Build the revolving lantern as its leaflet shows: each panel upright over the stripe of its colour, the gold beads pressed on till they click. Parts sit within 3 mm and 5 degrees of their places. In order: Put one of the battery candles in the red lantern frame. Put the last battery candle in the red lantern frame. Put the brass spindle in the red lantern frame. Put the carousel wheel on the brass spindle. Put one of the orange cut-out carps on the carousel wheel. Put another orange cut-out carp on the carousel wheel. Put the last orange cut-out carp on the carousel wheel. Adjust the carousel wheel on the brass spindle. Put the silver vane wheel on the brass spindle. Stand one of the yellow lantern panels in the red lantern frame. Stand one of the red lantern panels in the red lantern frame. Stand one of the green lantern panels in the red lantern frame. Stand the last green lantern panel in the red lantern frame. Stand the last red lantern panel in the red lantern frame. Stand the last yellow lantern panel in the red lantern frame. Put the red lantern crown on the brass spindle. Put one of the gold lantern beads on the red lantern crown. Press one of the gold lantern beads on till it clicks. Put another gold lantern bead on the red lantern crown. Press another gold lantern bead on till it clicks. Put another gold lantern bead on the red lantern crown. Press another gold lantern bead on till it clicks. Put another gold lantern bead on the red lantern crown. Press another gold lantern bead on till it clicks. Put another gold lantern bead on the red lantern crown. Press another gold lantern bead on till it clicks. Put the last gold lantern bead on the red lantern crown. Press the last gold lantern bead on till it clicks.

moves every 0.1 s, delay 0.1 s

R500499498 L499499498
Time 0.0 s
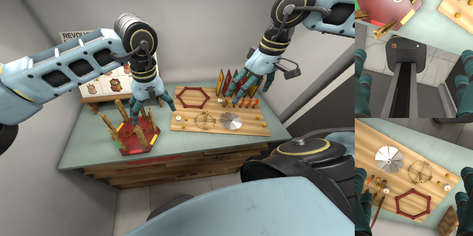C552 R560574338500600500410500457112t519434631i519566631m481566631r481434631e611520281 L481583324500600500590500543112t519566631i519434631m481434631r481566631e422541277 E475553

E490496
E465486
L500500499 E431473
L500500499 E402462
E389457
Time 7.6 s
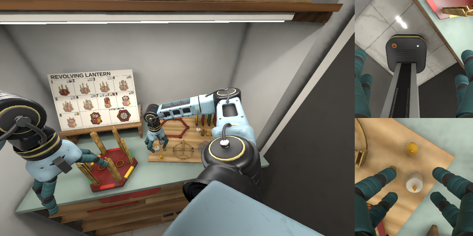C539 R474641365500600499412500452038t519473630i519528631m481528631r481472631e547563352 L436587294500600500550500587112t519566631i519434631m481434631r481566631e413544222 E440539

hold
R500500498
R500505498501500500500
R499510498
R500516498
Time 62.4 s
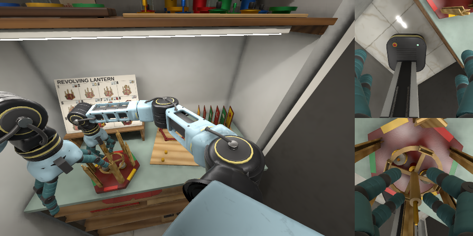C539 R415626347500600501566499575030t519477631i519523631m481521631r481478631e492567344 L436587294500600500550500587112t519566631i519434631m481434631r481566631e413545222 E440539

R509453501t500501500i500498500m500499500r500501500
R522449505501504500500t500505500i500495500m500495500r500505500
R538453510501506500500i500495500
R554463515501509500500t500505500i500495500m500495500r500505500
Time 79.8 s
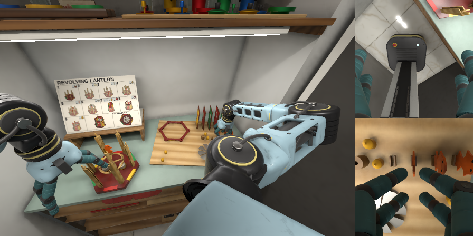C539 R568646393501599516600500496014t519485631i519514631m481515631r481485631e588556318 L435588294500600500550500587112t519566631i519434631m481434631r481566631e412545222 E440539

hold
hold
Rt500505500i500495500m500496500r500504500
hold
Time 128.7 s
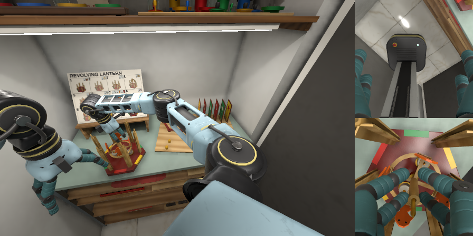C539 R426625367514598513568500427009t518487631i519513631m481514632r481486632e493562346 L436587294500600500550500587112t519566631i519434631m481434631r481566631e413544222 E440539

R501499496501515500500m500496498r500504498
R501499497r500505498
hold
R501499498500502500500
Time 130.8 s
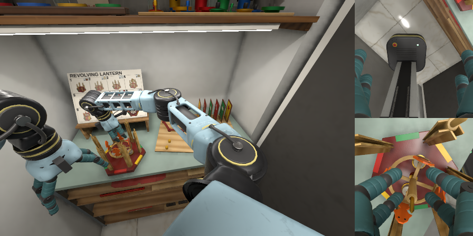C539 R430618367516598511554500416028t518478631i519523631m481523631r481477631e498559348 L436587294500600500550500587112t519566631i519434631m481434631r481566631e413544222 E440539

R548456507499510502500i500501500
R558477508499512502500
R565498510499513502500
R571515511499514502500
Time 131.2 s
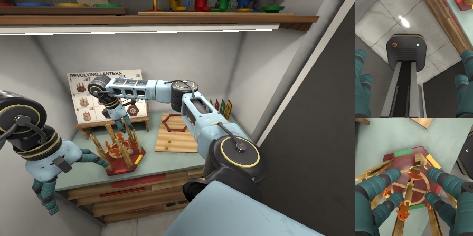C539 R447607370514599509544502410032t518476631i519524631m481524631r481476631e515556354 L436587294500600500550500587112t519566631i519434631m481434631r481566631e413544222 E440539

R573523511499514502500
R574526511499515502500
R574527510499515502500
R573527511499515503500
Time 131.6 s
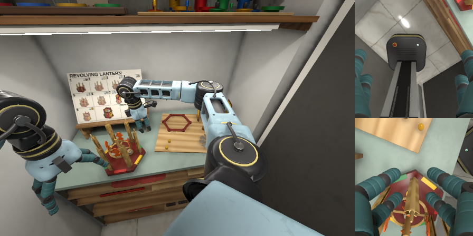C539 R466613374512599507532503405032t518476631i519524631m481524631r481476631e537558354 L436587294500600500550500587112t519566631i519434631m481434631r481566631e413544222 E440539

R573526511499515503500
R573526511499514503500
R573526511499514502500
R573526511500514502500
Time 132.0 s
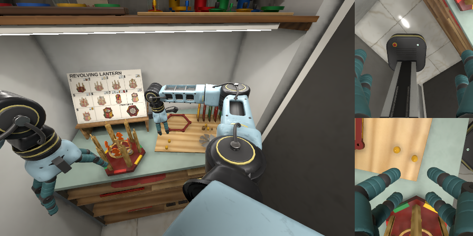C539 R488622378509599504516503401032t518476631i519524631m481524631r481476631e557557348 L436587294500600500550500587112t519566631i519434631m481434631r481566631e413544222 E440539

R573526511500515503500
R573526510500515503500e542494471 Le501500502
R573526511500515503500
R573526511500514503500
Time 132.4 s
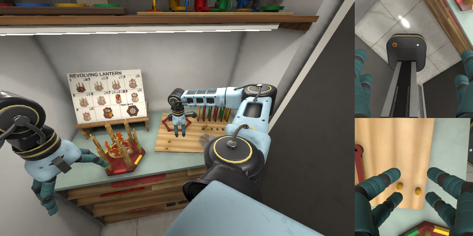C539 R510631382507600502500502400032t518476631i519524631m481524631r481476631e571555340 L435587294500600500550500587112t519566631i519434631m481434631r481566631e412544222 E440539

R573526511500514503500
R573526511500514503500
R572526511500514503500e519499479
R570525510500514502500
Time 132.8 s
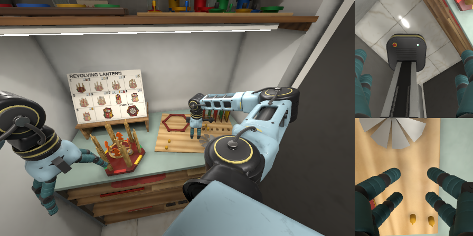C539 R533640386503600501485501401032t518476631i519524631m481524631r481476631e578553332 L435587294500600500550500587112t519566631i519434631m481434631r481566631e412545222 E440539

R564522509500513502500
R553518507500511502500
R540513505500508501500
R525508503
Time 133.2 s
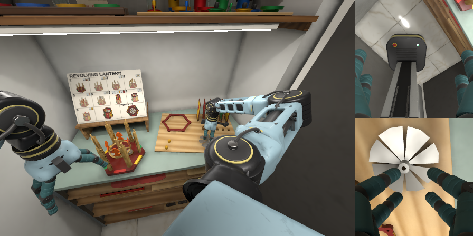C539 R551647389500600500472500404032t518476631i519524631m481524631r481476631e581554329 L435586294500600500550500587112t519566631i519434631m481434631r481566631e412544222 E440539

R513503501501502500500
hold
hold
hold
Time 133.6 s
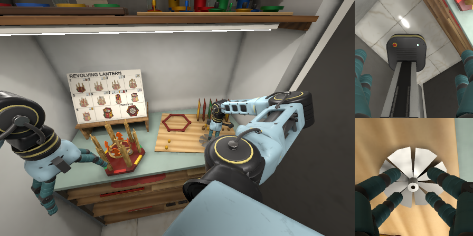C539 R556648390500600500469500405032t518476631i519524631m481524631r481476631e581554328 L435587294500600500550500587112t519566631i519434631m481434631r481566631e412544222 E440539

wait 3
R499499499
hold
R499499499
hold
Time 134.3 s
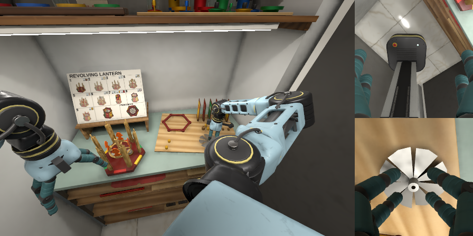C539 R556648390500600500469500405032t518476631i519524631m481524631r481476631e581554328 L435587294500600500550500587112t519566631i519434631m481434631r481566631e412544222 E440539

hold
R500507499
R501515499500501500500
R501521499
R501522499
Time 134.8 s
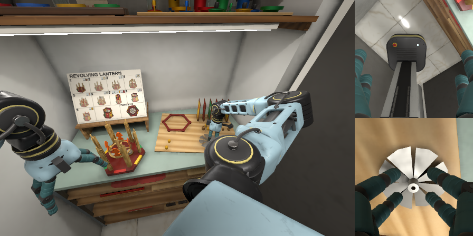C539 R556651390500600500469500405032t518476631i519524631m481524631r481476631e580555330 L435586294500600500550500587112t519566631i519434631m481434631r481566631e412544222 E440539

R500516499500500500500
R500509499
hold
Rt500506500i500494500m500494500r500506500
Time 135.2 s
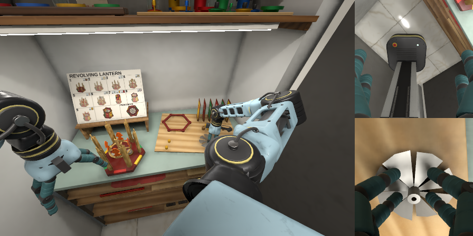C539 R556656390500600500469500405032t518476631i519524631m481524631r481476631e578556332 L435587294500600500550500587112t519566631i519434631m481434631r481566631e412544222 E440539

Rm500490500
Rt500506500i500494500m500495500
Rt500506500i500494500m500494500r500506500
Rt500502499i500498499m500498499r500502499
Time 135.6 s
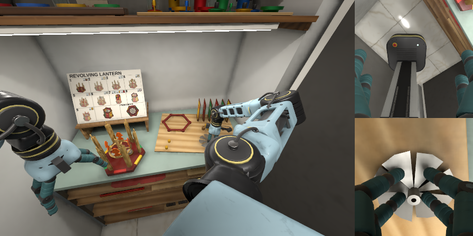C539 R556656390500600500469500405020t518482631i519518631m481517631r481482631e578556332 L435587294500600500550500587112t519566631i519434631m481434631r481566631e412544222 E440539

Rt500507497i500489496m500488496r500511496
Rt500513494i500481491m500480491r500520491
Rt500516493i500476488m500474487r500525488
Rm500475487r500525488
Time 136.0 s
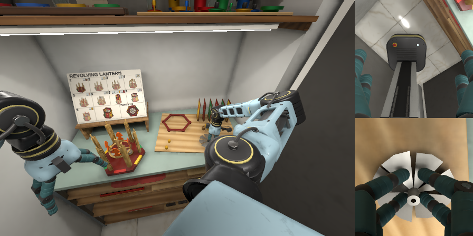C539 R556656390500600500469500405000t518492628i519506627m481513630r481486630e578556332 L435587294500600500550500587112t519566631i519434631m481434631r481566631e412544222 E440539

Rt500507497i500489495m500477489r500523489
R499498498t500505498i500491496m500480491r500520491
R494492497500498500500t500504499i500493497m500482492r500518492e504502497
R487485495500495500500t500499501i500501501m500490497r500509497e503500494
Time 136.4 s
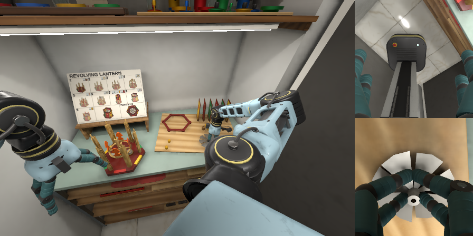C539 R555656390500600500469500405000t518493628i519504627m481513630r481486630e579556332 L435587294500600500550500587112t519566631i519434631m481434631r481566631e412544222 E440539

R472476492500489500500t500495502i500507503m500496499r500504499
R458471489500483500500t500494503i500509504m500500501r500501501
R445466486500478500500
R439464485500476500500i500504502m500499500r500503500
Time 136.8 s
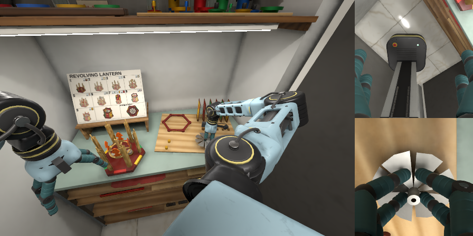C539 R544648387500600500484500401008t518487631i519512630m481515632r481484632e579555331 L435587294500600500550500587112t519566631i519434631m481434631r481566631e412545222 E440539

R436463484500475501500
R435462484500474501500m500497499r500504499
R434462483499474501500e486505516
R434462483499474500500
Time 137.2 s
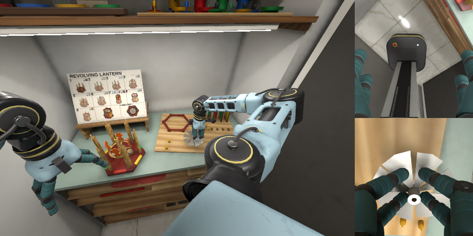C539 R525637383500600500511500401011t518486631i519513631m481515632r481485632e577554334 L435587294500600500550500587112t519566631i519434631m481434631r481566631e412545222 E440539

R433462483500474500500m500496498r500504499
R434462483500474500500
R434462483500474500500
R434462483500474501500m500495498r500505498
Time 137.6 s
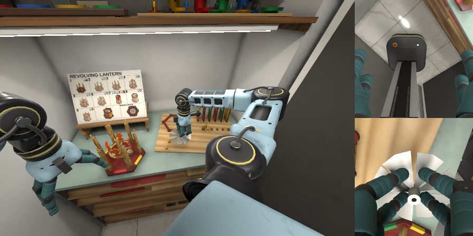C539 R504626378500600500538500407011t518486631i519513631m481515631r481485632e570556341 L435587294500600500550500587112t519566631i519434631m481434631r481566631e412545222 E440539

R434462483500474501500
R434462483500474501500
R434462483500474500500m500495498r500505498
R435462483500474500500m500494498
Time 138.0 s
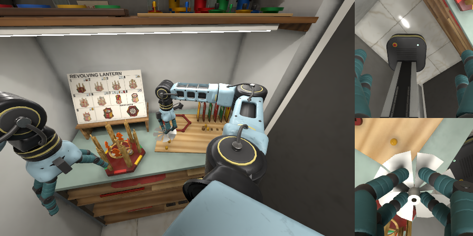C539 R483614373500600501562500422011t518486631i519513631m481515631r481486631e556557349 L435587294500600500550500587112t519566631i519434631m481434631r481566631e412545222 E440539

R438465484500475500500r500506498
R442468485500477500500
R453476487500481500500
R464483489500486501500m500493498
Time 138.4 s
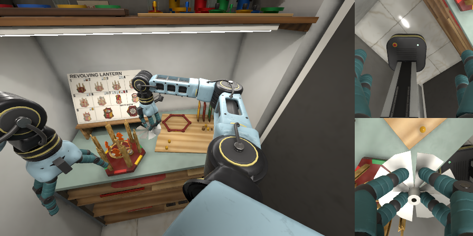C539 R465604369501600500580499440011t518486631i519513631m481515631r481486631e540556354 L436587294500600500550500587112t519566631i519434631m481434631r481566631e413545222 E440539

R478490493500491501500
Rr500507498
Rm500493498
hold
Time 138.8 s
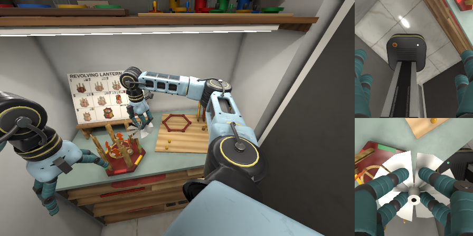C539 R460602367500600500584500446011t518486631i519513631m481514631r481486632e535556355 L436587294500600500550500587112t519566631i519434631m481434631r481566631e413545222 E440539

Rr500507497
Rm500492498
Rr500508497 B500499501
Rm500492497 B500494509
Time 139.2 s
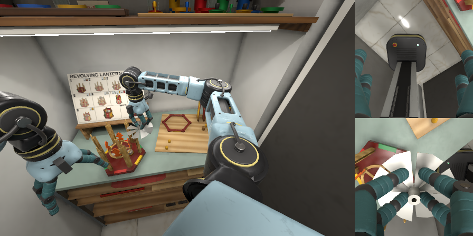C539 R460602367500600500584500447011t518486631i519513631m481514632r481486631e535556355 L436587294500600500550500587112t519566631i519434631m481434631r481566631e413545222 E440539

B500485525
Rm500491497 B501475543
B501466557
Rm500491497 B501460565
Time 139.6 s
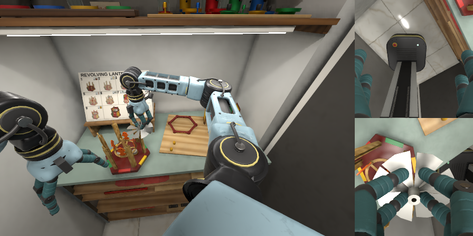C539 R460602368500600500584500446011t518486631i519513631m481514632r481486631e535556356 L436587294500600500550500587112t519566631i519434631m481434631r481566631e413545223 E440539

R501500500 B502458569
Rm500491496r500509497 B502460567
B502464560
B501472547
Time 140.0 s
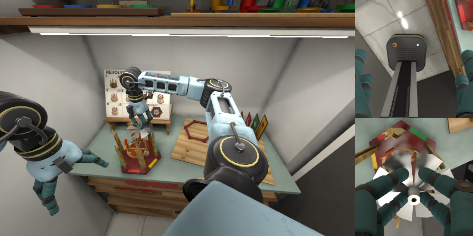C539 R459602367500600500584500446011t518486631i519513631m481514631r481486631e534556354 L435587294500600499550500587112t519566631i519434631m481434631r481566631e412545221 E440539

B500482531
hold
Rm500491496
Rr500510496
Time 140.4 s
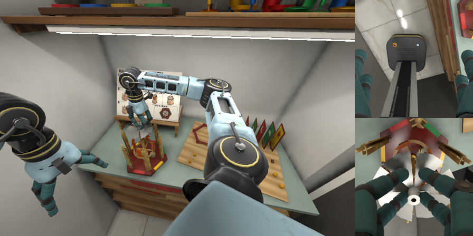C539 R459602367500600500584500446011t518486631i519513631m481514631r481486631e534556354 L435587293500600500550500587112t519566631i519434631m481434631r481566631e412545221 E440539

hold
Rm500490497
Rr500510496
hold
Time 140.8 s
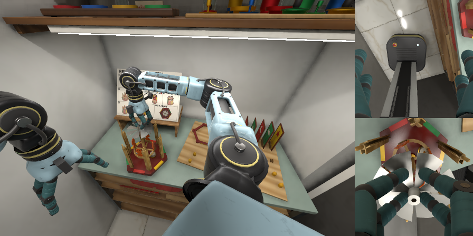C539 R460602367500600500584500446011t518486631i519513631m481514631r481486631e535556355 L436587294500600500550500587112t519566631i519434631m481434631r481566631e413545222 E440539

hold
R500500498r500511496
R497505499500499500500m500489496
R495510500500498500500
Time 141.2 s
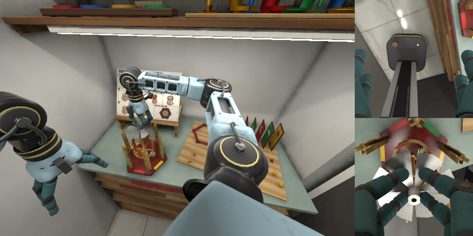C539 R459602368500600500585500447011t518486631i519513631m481514631r481486631e535556355 L436587294500600500550500587112t519566631i519434631m481434631r481566631e413545222 E440539

R495509499
hold
R499501498
hold
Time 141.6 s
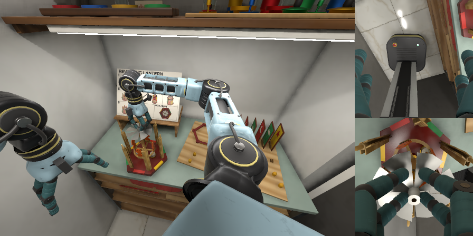C539 R458605368500600500585500448011t518486631i519513631m481514631r481486631e534557355 L436587294500600500550500587112t519566631i519434631m481434631r481566631e413545222 E440539

Rm500488496
hold
R501500499m500488495r500512496
R501504499
R501508499500500499500
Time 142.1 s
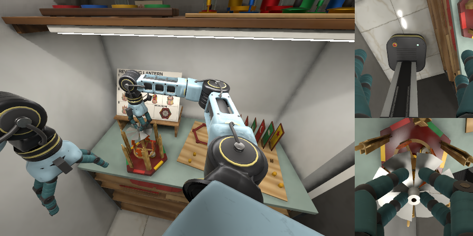C539 R458605368500600500585500448011t518486631i519513631m481514631r481486631e534557355 L436587294500600500550500587112t519566631i519434631m481434631r481566631e413545222 E440539

R501511499
R501513499
R501513499
R501512499r500513495
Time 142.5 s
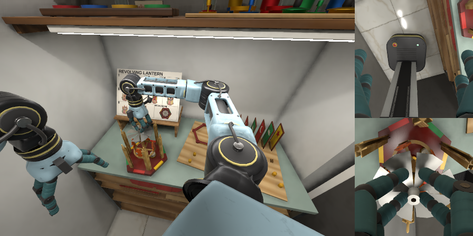C539 R458609368501600500585499448011t518486631i519513631m481514631r481486632e533558355 L436587294500600500550500587112t519566631i519434631m481434631r481566631e413545222 E440539

R500510499
R500509499
R500509499m500488495
R501510499r500514495
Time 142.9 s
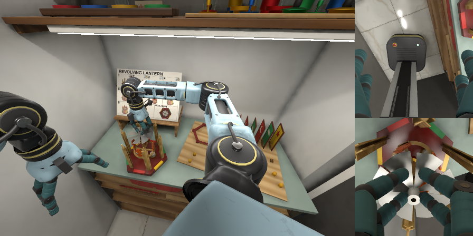C539 R458612368501600500585499448011t518486631i519513631m481514631r481486632e533559355 L436587294500600500550500587112t519566631i519434631m481434631r481566631e413545222 E440539

R501513499r500514494
R501516498
R500516498
R500514498
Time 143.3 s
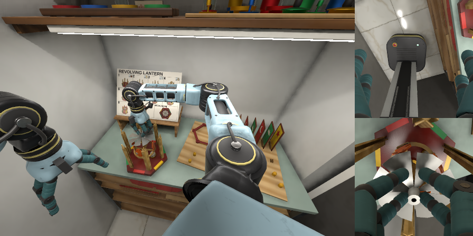C539 R458617368501600500585499448011t518486631i519513631m481514631r481486631e533560355 L436587294500600500550500587112t519566631i519434631m481434631r481566631e413545222 E440539

hold
hold
Rr500514494
hold
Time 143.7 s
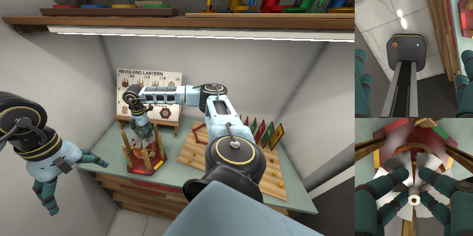C539 R458619368501600500585499448011t518486631i519513631m481514631r481486631e533560355 L436587294500600500550500587112t519566631i519434631m481434631r481566631e413545222 E440539

Rm500487494
hold
Rt501494500i500506500m500493495r500508495
Rt501488500i500512500m500500496r500500496
Rm500502497r500498497
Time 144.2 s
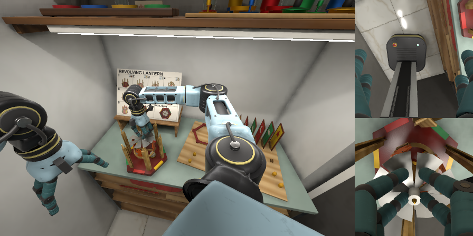C539 R458620368501600500585499448016t519484631i519516631m481515630r481486630e533560355 L436587294500600500550500587112t519566631i519434631m481434631r481566631e413545222 E440539

Rt500494500m500503498r500496498
Rm500504500r500495500
Rm500506502r500493502
R501498499m500507503r500493503
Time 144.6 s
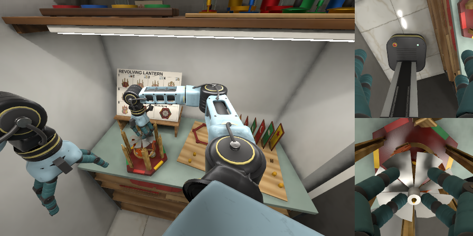C539 R458619368501600500585499448033t519475631i519525631m481518628r481482628e533560355 L436587294500600500550500587112t519566631i519434631m481434631r481566631e413545222 E440539

R505490500r500494502
R511481501
R525473505501499500500
R540470508t500505500i500495500m500495500r500504500
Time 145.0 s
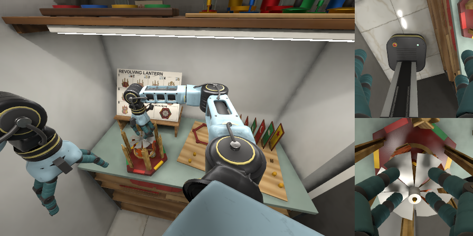C539 R460616368501600500585499448034t519475631i519525631m481524631r481476631e536559354 L436587294500600500550500587112t519566631i519434631m481434631r481566631e413545222 E440539

R555474512501498499500m500495500
R565481514t500505500i500495500m500495500
R570490516500498498500t500504500i500495500m500496500r500504500
R573497517500497498500t500504499i500495499m500495499r500504499
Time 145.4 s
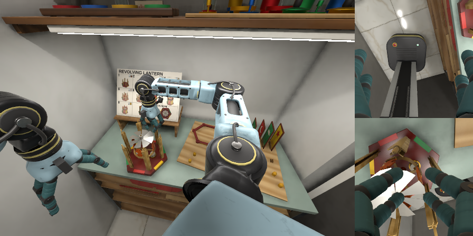C539 R476609373501600501586500449024t519480631i519520631m481519631r481480631e552557351 L436587294500600500550500587112t519566631i519434631m481434631r481566631e413545222 E440539

R574501517501497498500t500509497i500487496m500487496r500512496
R575503517501497498500t499500500i500499500m500500501r500501500
R575503517t500498501m500503501r500499501e546497469
R575504517501498498500
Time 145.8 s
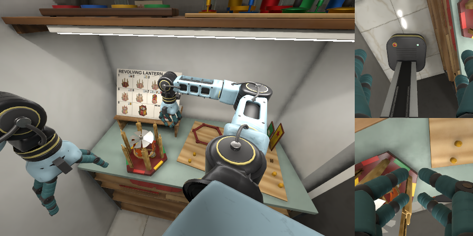C539 R499609379502600502588499452012t518485630i519513630m481513630r481486629e568554342 L435587294500600500550500587112t519566631i519434631m481434631r481566631e412545222 E440539

R574504517501498499500
R574505516501497499500r500499501
R575504517501497499500
R575504516501497498500e524498471
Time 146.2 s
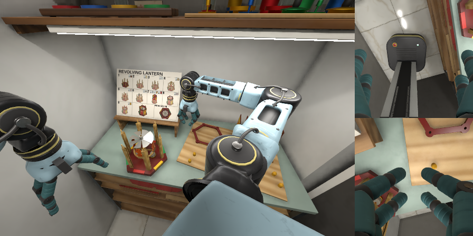C539 R521611385503600503589499454018t519483631i519517631m481517631r481483631e579554331 L435587294500600500550500587112t519566631i519434631m481434631r481566631e412545222 E440539

R575504517e519499475
R574504517501498498500e516499477
R574504517501498498500e513500480
R574504517502497498500e510500484
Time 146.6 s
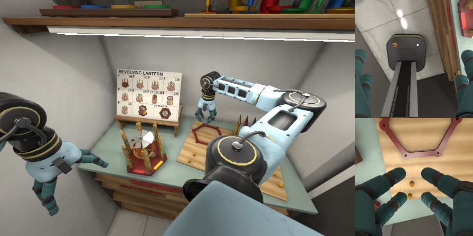C539 R544613391504600503590498457018t519483631i519517631m481518631r481483631e585553324 L435587294500600500550500587112t519566631i519434631m481434631r481566631e412545222 E440539

R574503517e507502489
R575504517502497499500
R575504517
R574504517502498498500
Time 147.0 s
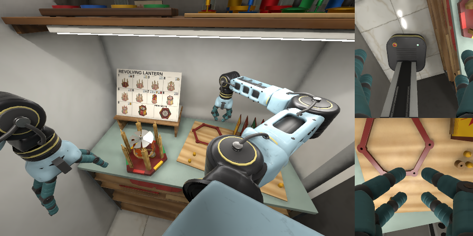C539 R567614397504600505591498459018t519483631i519517631m481518631r481483631e587554320 L435587294500600500550500587112t519566631i519434631m481434631r481566631e412545222 E440539

R570504516502498498500
R564504515502498498500
R552505511
R539506508501498498500
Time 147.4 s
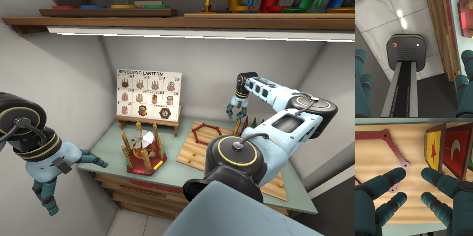C539 R588616402505600506592498461018t519483631i519517631m481518631r481483631e585554323 L435587294500600500550500587112t519566631i519434631m481434631r481566631e412545222 E440539

R524504505
hold
R504500500501500499500
hold
